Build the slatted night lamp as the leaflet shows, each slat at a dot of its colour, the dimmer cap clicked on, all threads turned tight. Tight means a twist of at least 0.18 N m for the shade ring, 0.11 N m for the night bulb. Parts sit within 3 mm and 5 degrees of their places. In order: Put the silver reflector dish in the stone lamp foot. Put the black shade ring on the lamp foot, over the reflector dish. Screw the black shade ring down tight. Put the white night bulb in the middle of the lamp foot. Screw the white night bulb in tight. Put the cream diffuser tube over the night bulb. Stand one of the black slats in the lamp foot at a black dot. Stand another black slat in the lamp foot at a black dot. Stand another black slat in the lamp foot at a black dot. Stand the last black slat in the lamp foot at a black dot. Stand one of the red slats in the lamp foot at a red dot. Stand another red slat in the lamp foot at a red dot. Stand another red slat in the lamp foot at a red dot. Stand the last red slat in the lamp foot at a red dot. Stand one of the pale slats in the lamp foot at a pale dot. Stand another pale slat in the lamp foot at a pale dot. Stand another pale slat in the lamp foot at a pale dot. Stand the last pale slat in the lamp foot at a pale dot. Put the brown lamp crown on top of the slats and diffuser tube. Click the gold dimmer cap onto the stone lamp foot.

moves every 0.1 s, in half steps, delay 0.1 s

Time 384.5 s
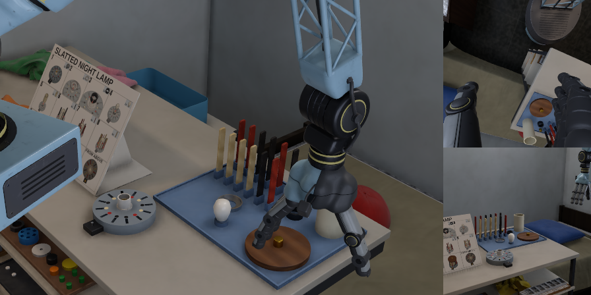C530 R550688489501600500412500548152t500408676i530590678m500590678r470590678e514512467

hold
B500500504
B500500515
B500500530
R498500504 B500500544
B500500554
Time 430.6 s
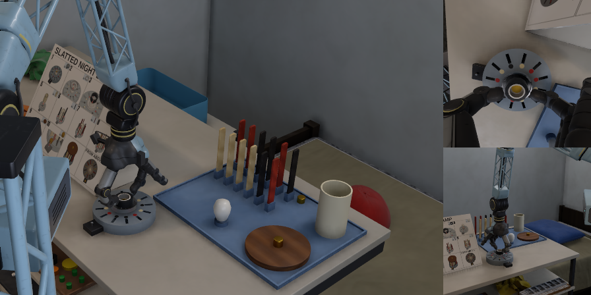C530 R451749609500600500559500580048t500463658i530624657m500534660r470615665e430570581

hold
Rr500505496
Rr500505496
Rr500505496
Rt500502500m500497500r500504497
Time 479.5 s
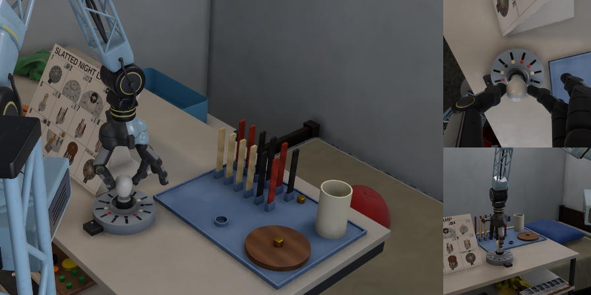C530 R451736609499600499594501533039t500467675i530595676m500529677r470595676e414563578

R500502502500604500500
R500502502500600500500e445524510
R500502502500596498500
R500502502500594498500
R500502502500594500500
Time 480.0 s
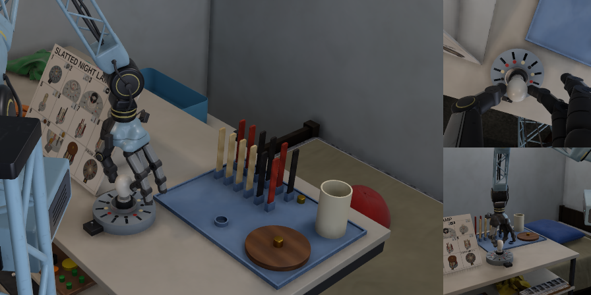C530 R451736609499600500582501443039t500467675i530595676m500530677r470595676e400568580

R500502502500592500500
R500502502500590498500e457526505
R500502502500588498500
R500502502500588500500e457528505
R500502502500588500500e453534505
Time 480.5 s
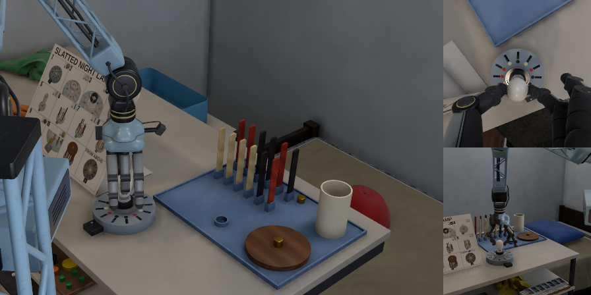C530 R451736609499600501511501401040t500468675i530595676m500531678r470595676e389573581

R500502502500586500500
R500502502500586498500e468522501
R502502502500566500500
R500502504500532500500
hold
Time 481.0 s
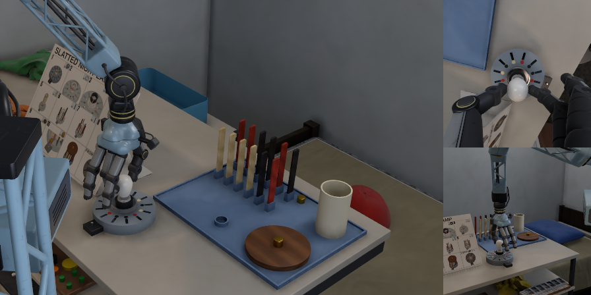C530 R451737609500600501440501420040t500468675i530595676m500531678r470595676e380580582

hold
R500500500500500500500
hold
hold
hold
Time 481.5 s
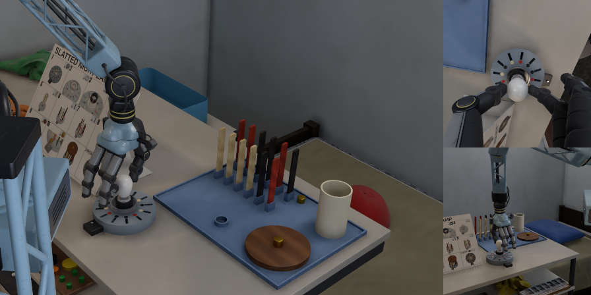C530 R451737609500600501436501423040t500468675i530595676m500531678r470595676e380580582

R500500500
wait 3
Rt500506498
Rt500503499m500494499
Rt500499500m500500501
Rm500501500
hold
Rt500499500m500501499
Rt500498500i500502499m500501500r500502499
Rt500494500m500504500
Rt500495500
Ri500508496r500508497
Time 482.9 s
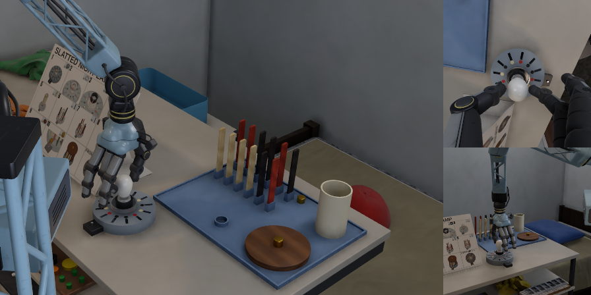C530 R451737609500600501437501423047t500464675i530596675m500535678r470596675e380580582

Ri500515492r500514492
R500500500500476500500i500517490r500517490e528480499
R500500500500440500500i500516490r500516489e551466497
R502500500500416500500i500514490r500512492
R500500500498410500500i500511492r500509493
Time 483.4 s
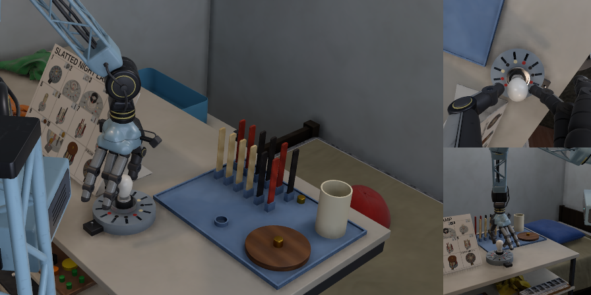C530 R451737609500600501461501408052t500462675i530615665m500537678r470615664e386576582

R498498500498410500500i500507494r500507495
R498498498500410500500r500506496
R502498496500408500500
R500498498500406500500i500501499
R498500500500406502500i500501499
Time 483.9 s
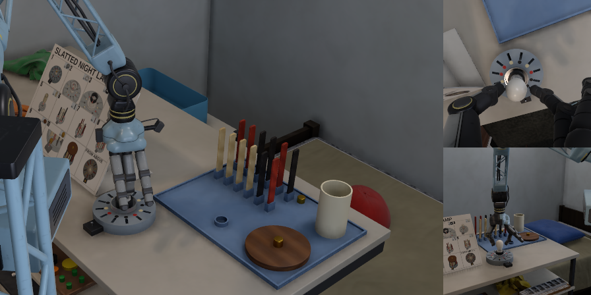C530 R451736609500600500544500410052t500462675i530624658m500537678r470624658e396570581

R500500500500406502500r500501499
R502500500500404500500e543482493
R500498500500400500500
R498498500500396502500r500502498
R502500500500394502500
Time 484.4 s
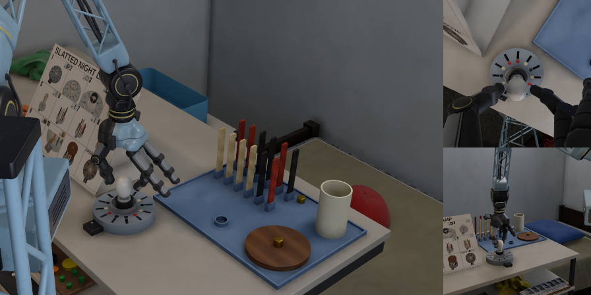C530 R450736609501600500598499480052t500462675i530625657m500537678r470623659e408564579

R502500500500392502500
R498500500500392502500
R498500500500394502500
R502500500500404502500
R502498500500442500500
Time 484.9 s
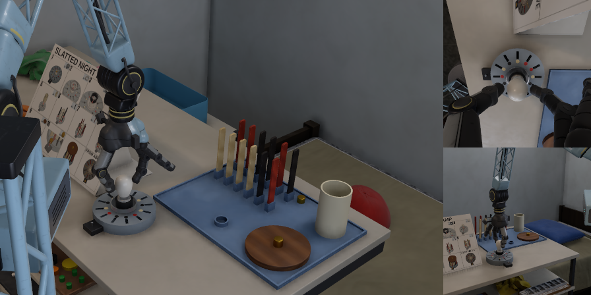C530 R451736609500600500570500571052t500462675i530625657m500537678r470623659e423560576

hold
hold
hold
R500502502500500502500
R500502504502500502500
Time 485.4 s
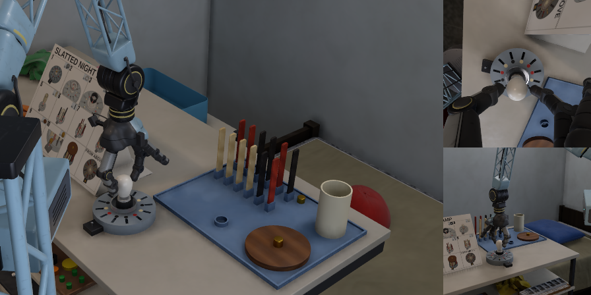C530 R451736609501600500557500582052t500462675i530625657m500537678r470623659e426560575

hold
hold
hold
hold
Rt500503500m500497500r500502498
Rt500506500m500493500
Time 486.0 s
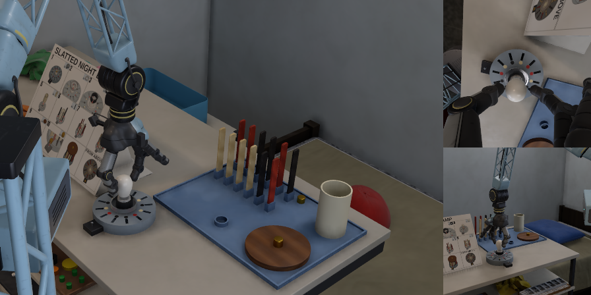C530 R451736610500600501557500582052t500462675i530625657m500537678r470623659e428560575

Rt500509500m500490500
Rt500502500i500499501m500496499r500502498
Rt500503499i500495505m500495498r500499500
Rt500505498i500493506m500492497r500495504
Ri500493506r500492506
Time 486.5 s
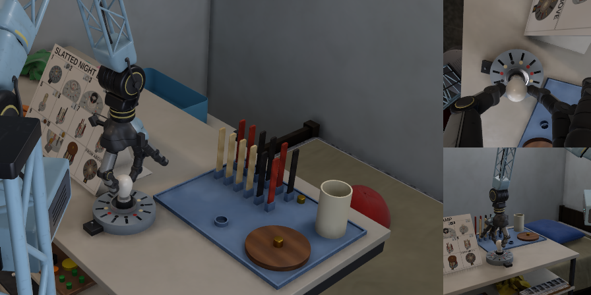C530 R451736610500600501557500582042t500465675i530623659m500530677r470619662e428560575

Rt500508498i500492506m500491498r500493505
R500498500500526500500t500508499i500492506r500496503
R500498500500570500500i500492506r500499501
R500500500500600500500i500492505
R500500500500610500500i500492505e438514514
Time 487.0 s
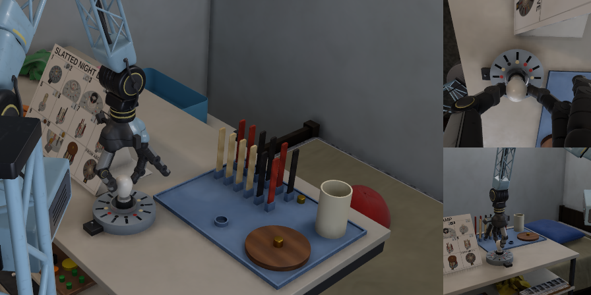C530 R451736609499600501581500559040t500466676i530611668m500529677r470608670e425560575

R500500500500612498500i500493504
R500500500498610498500i500492504r500499500
R500500500500606498500
R500502500500600498500i500494503m500490498
R500500500500596498500i500494503r500495503
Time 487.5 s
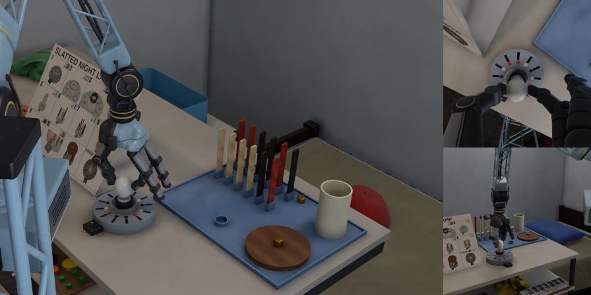C530 R451737609500600501592500462040t500467676i530600674m500530677r470607671e409564579

R500500500500594500500r500493504
R500500500500594500500
R500502500498592498500
R498502502498590498500
R498500500500590498500r500498501
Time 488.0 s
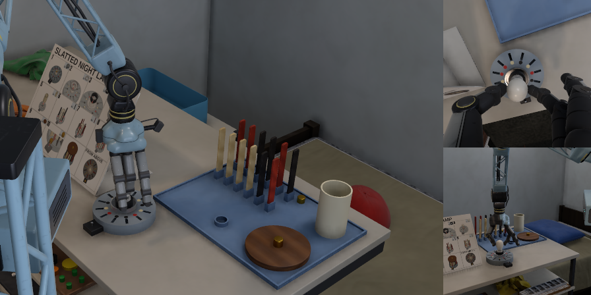C530 R451737609501600500530500405040t500468676i530595676m500531678r470601674e395570581

R500500500500588500500
R498502500500586500500e453530505
R498502500500586498500e421554506
R498500500500588498500e393584505
R498500502500582500500e395594503
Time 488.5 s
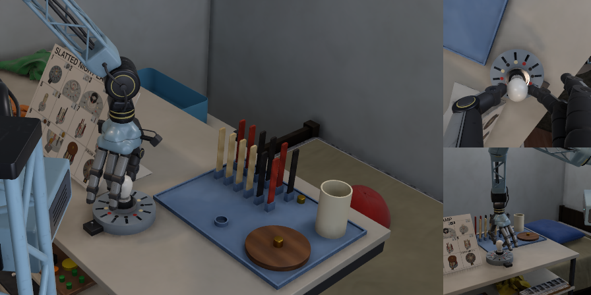C530 R450737609501600500451500413040t500468676i530595676m500531678r470599675e382579582

R498500504500550500500
Re480524500
hold
hold
Rt500504499m500492498r500499500
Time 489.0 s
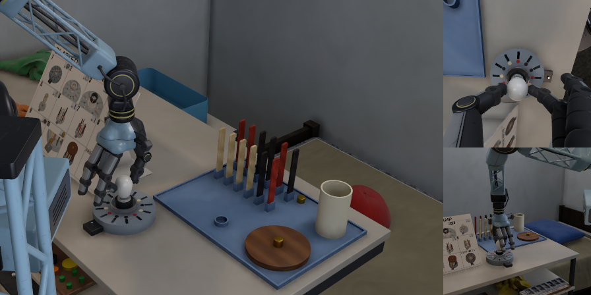C530 R450737609500600500427500432040t500468676i530595676m500531678r470599675e367592582

Rt500501500m500498500
Rt500499500m500501500r500501500
Rr500501500
Rt500499500
Rt500499500m500501500
Rt500496500m500503500
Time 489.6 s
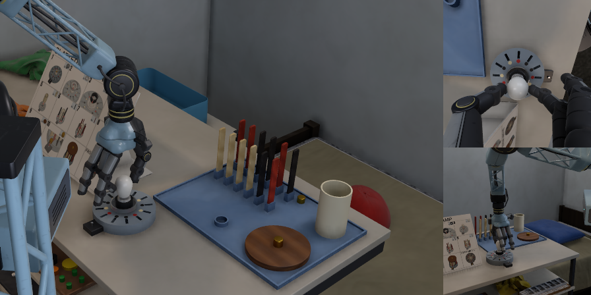C530 R450737609500600500427500431043t500466676i530595676m500533678r470599675e367592582

Rt500494500i500511494m500505500r500509494
Rt500495500i500517491r500514491
Ri500520488m500502500r500516490
R500500498500492500500i500516489r500516489e508486499
R500500498500462500500i500512490r500512490e552452502
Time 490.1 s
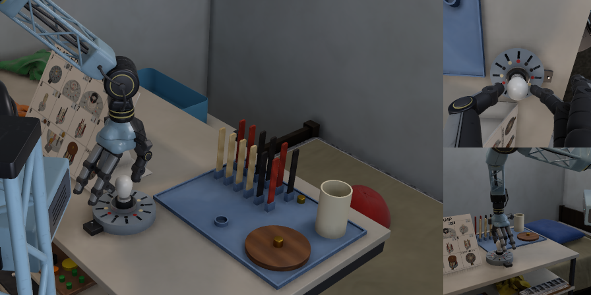C530 R450737609500600500428500431053t500461676i530612667m500537678r470614666e367591582

R502500496500430500500i500510492r500508493e593416500
R504498496500416502500e619408497
R502498498500414502500i500504497r500505496e603428493
R500496502500412502500
R498498500500412502500r500504496
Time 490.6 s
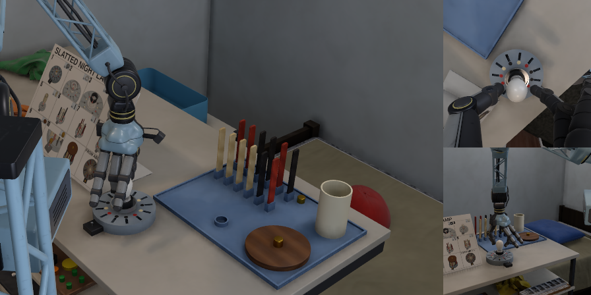C530 R451737609500600500486500401053t500461676i530625657m500537678r470622659e389574582

R498500498500412502500
R502500498500410502500r500501499
R502500500500406500500
R500498500500404500500
R500500498500402502500e549480491
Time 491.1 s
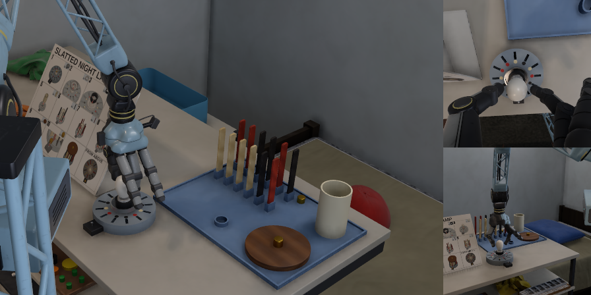C530 R451737609501600500566499425053t500461676i530625657m500537678r470625656e402567580

R500500500500398502500
R500500502500394502500
R500498500500392502500
R500500500500390502500
R500500500502388502500
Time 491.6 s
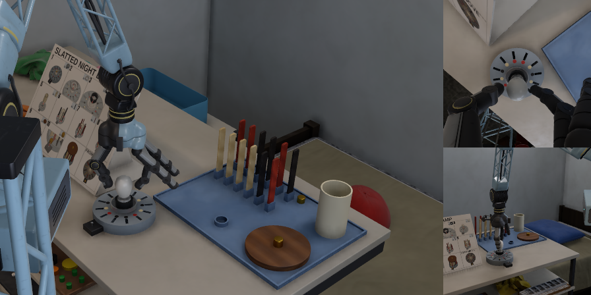C530 R451737609501600500599500512053t500461676i530625657m500537678r470625657e416562577

R500500500500388502500
R500498500500394502500
R500500500500430502500
R500500500
R498500500500498500500
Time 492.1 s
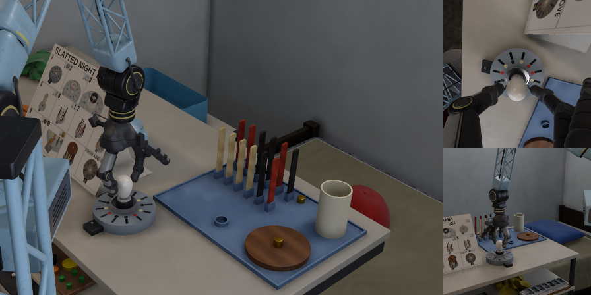C530 R451737609500600500557500582053t500461676i530625657m500537678r470625657e429560575

hold
hold
R502498502
hold
hold
